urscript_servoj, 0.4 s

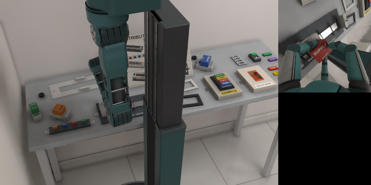R joints 85 -12 123 -14 -78 143, -7 -279 132, -59 0 -81, -41 86 30, 42, tips 0 -33 152, 18 11 149, -29 17 152. Torso joints 834. Base. Camera 269 960 1159, -22 -74 -64, -95 30 -2
servoj([1.4801, -0.2125, 2.1537, -0.2443, -1.3663, 2.4887])
rq_move(182)
set_thumb([0.000, -0.033, 0.152])
set_index([0.018, 0.011, 0.149])
set_middle([-0.029, 0.017, 0.152])
set_torso([0.834])
set_base([0.000, 0.000, 0.0000])

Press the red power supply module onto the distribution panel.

servoj([1.4808, -0.2267, 2.0631, -0.2506, -1.2648, 2.5146])
rq_move(207)
set_thumb([0.000, -0.024, 0.150])
set_index([0.018, 0.010, 0.149])
set_middle([-0.018, 0.011, 0.149])
set_base([0.000, 0.000, -0.0002])
